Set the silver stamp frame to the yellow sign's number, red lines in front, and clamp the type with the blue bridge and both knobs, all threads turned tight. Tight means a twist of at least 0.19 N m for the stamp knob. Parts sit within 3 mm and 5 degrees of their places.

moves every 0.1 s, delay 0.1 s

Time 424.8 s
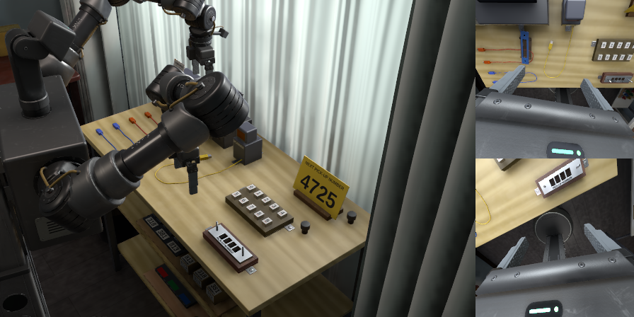C536 R470729533500600500539500408110e493640479 L477713641500600500539500408110e415636645

hold
R500497500 L500497500
R500490500e500491500 L500490500e500491500
R500481500e500482500 L500481500e500482500
R499475500e499475500 L500474499e500475499
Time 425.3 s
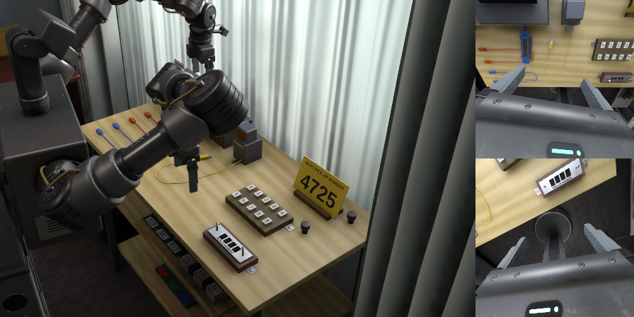C536 R470726533500600500539500408110e493638478 L477710641500600500539500408110e414635645

R499473500e499475499 L499473500e500475498
R500475500e499476499 L499475500e500476499
R500480500e501479500 L500480500e500479501
R500488500e502484502 L500488500e501484503
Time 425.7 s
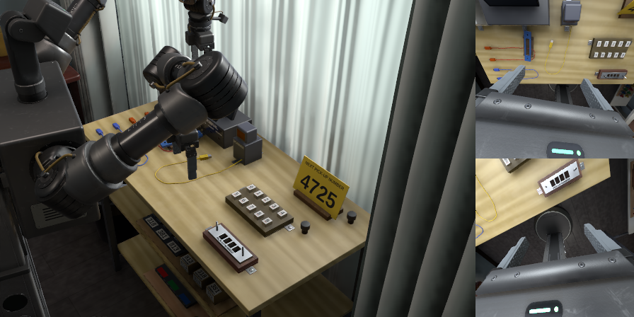C536 R470716533500600500539500408110e493628478 L477700641500600500539500408110e414625644

Re502493502 L500496500
hold
R500500500
hold
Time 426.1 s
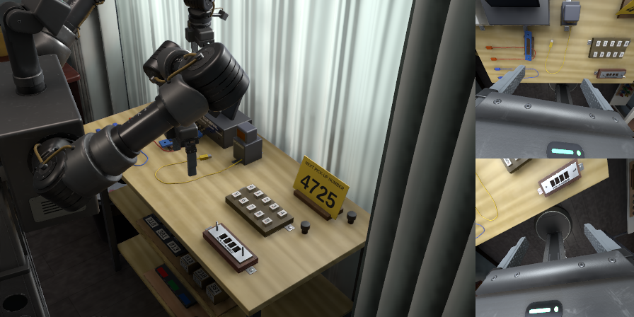C536 R470714533500600500539500408110e493625479 L477698641500600500539500408110e415621645

R500499499
B500500499
B500500493
B500500482
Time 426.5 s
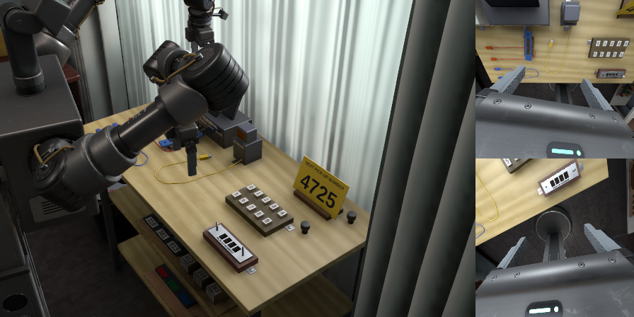C536 R470714533500600500539500408110e493625479 L477698641500600500539500408110e415621645

B500500468
L502499497 B500500455
R501500497 B500500444
B500500436
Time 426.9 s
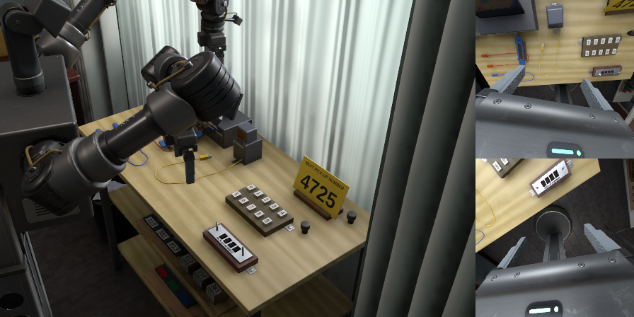C536 R471714523500600500529500404110e489624469 L489698629500600500529500404110e425621641

L500500499 B500500429
B500500425
B500500422
R499500499 L500499499 B500500424
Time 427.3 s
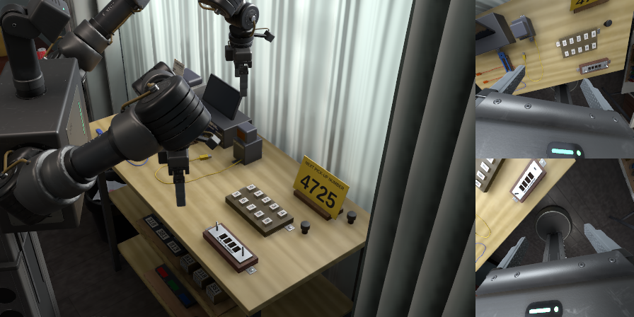C536 R469714503500600500508500400110e476625446 L510698602500600500508500400110e448621628

B500500427
B500500433
B500500440
L499500502 B500500449
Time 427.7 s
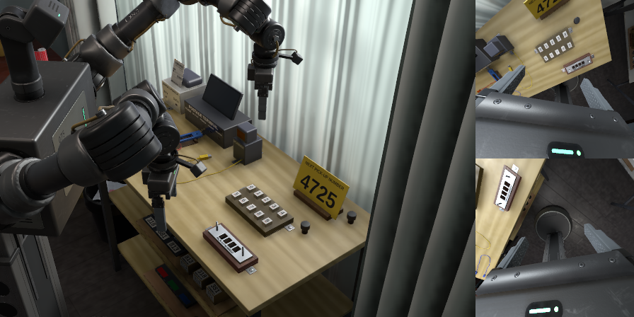C536 R463714483500600500487500401110e457625426 L524698571500600500487500401110e470621609

B500500461
B500500474
R501499502 L500500502 B500500487
L500500503
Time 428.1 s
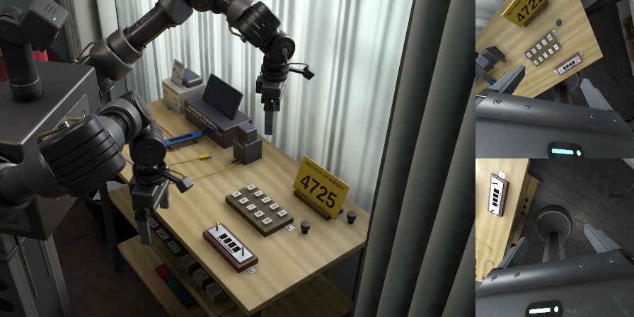C536 R458714473500600500477500403110e445625416 L528698556500600500477500403110e480621597

hold
hold
hold
hold
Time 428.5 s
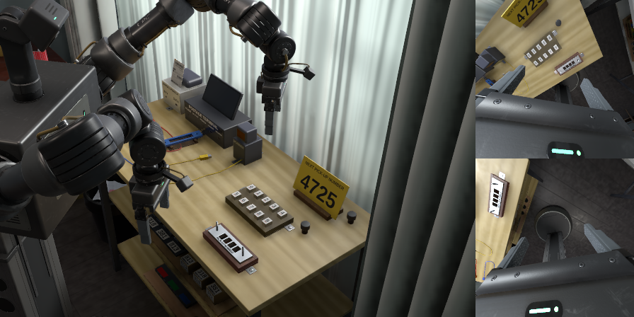C536 R458714474500600500477500403110e444624416 L528698556500600500477500403110e480621597

L501506500500502500460
L502515502500504500460
L504530504500507500460
L506542504500511500460
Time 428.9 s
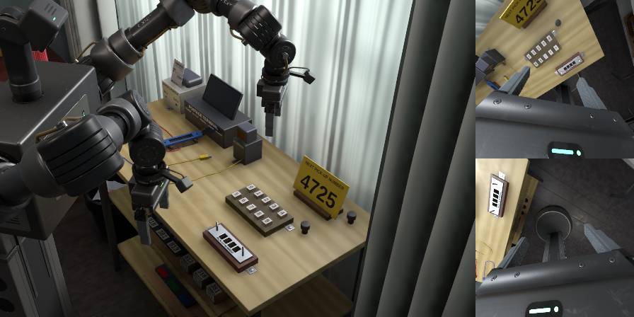C536 R458714474500600500477500403110e444624416 L528702556500600500473500404085e481623597

L507551505500513500465
L508555504500515500500
L508559505500515500500
L508558505500515500500e519542506
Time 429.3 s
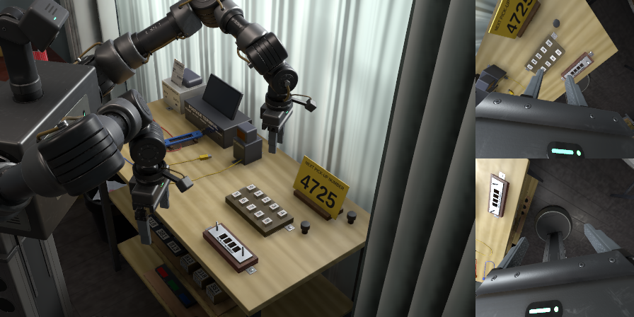C536 R458714474500600500477500403110e444624416 L531723558500600500456500410043e487633600

L508559506500515499500e518546507
L508558506499516499500e516547505
L509558506499516500500e513544502
L508558505500515500500e511545500
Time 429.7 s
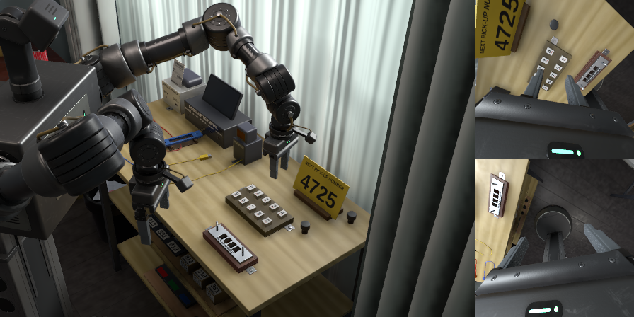C536 R458714474500600500477500403110e444624416 L535746560500600500437500422043e495650601

L508558505500515499500e509544498
L507557504500515499500
L506550504500512500500
L504542503500508500500e504534495
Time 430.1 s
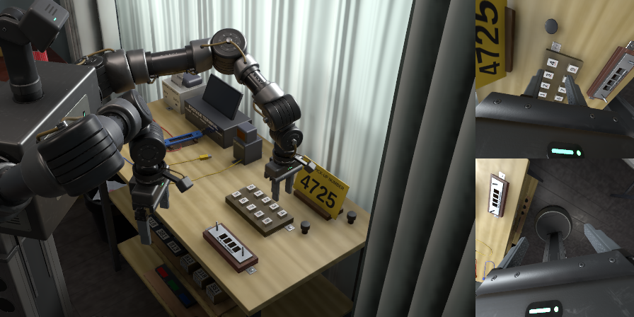C536 R458714474500600500477500403110e444625416 L538769562500600500423500437043e499668600

L503530502500505499500e502528499
L501519501500502499500e500518500
L500508500e501506499
hold
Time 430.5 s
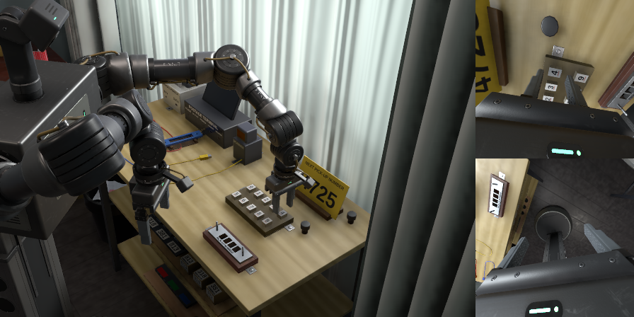C536 R458714474500600500477500403110e444624416 L539781563500600500419500441043e499679598

hold
hold
hold
L500503501
L500507500
